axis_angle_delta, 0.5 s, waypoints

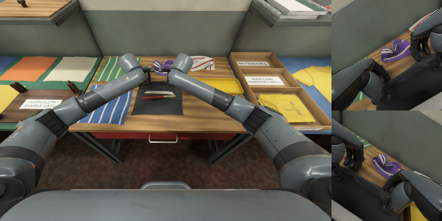R 682 -26 798, 1 14 -99, 100 0 1, 32, tips 17 24 124, 26 70 125, 6 74 125, -15 70 121. L 684 106 797, 1 -14 -99, -100 0 -1, 29, tips 16 -24 124, 26 -69 125, 6 -69 124, -15 -70 121. Base. Head 0 55. Camera 122 0 1304, 57 0 -82, 0 -100 0

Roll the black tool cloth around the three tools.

right position: 0.6 0.0 -0.2; rotation: 0.02 1.00 -0.04 0.5; gripper: 4.6; thumb: 0.0 -0.7 0.0; index: 0.0 0.6 0.0; middle: 0.0 0.9 0.0; ring: 0.0 0.6 0.0
left position: 0.5 0.0 -0.1; gripper: 4.3; thumb: 0.0 0.7 0.0; index: 0.0 -0.7 0.0; middle: 0.0 -0.9 0.0; ring: 0.0 -0.7 0.0
base: 0.0 0.0 0.0
